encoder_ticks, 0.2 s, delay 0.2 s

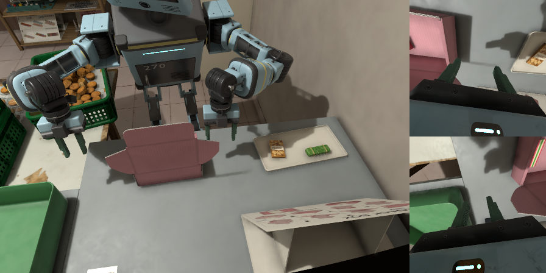R joints 118 50 -62 95 80 -105 39, 579 -316 184, 26 1 -96, -3 100 0, 40. L joints 117 30 -71 94 80 -102 53, 569 140 123, 16 -2 -99, 14 99 0, 75. Torso joints 363. Base. Camera 1128 -11 808, -64 11 -76, 20 98 -2
3389,2616,1345,3125,2960,857,2491,40,3382,2386,1237,3112,2962,888,2652,75,363,0,0,2048

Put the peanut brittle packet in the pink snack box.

3392,2615,1346,3125,2961,854,2492,40,3361,2529,1242,3115,2988,900,2490,75,361,0,0,2048
